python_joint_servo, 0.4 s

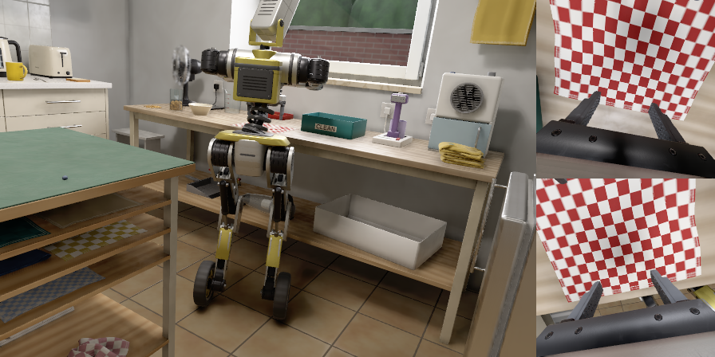R joints 81 0 -91 85 75 -90 108, 407 73 829, 9 -4 -100, -39 -92 0, 83. L joints 81 1 -84 48 -101 88 24, 554 10 831, 0 0 -100, 39 92 0, 84. Torso joints 347. Base. Camera -1658 -289 1121, 95 13 -28, 16 -98 8
right.servo_j([1.406, 0.003, -1.595, 1.481, 1.315, -1.565, 1.885])
right.gripper.move(0.083)
left.servo_j([1.406, 0.015, -1.466, 0.843, -1.761, 1.539, 0.420])
left.gripper.move(0.084)
torso.move(0.347)
base.move(0.000, 0.000, 0.000)

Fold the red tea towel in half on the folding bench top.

right.servo_j([1.361, 0.004, -1.622, 1.472, 1.279, -1.528, 1.885])
left.servo_j([1.367, -0.007, -1.483, 0.796, -1.777, 1.494, 0.391])
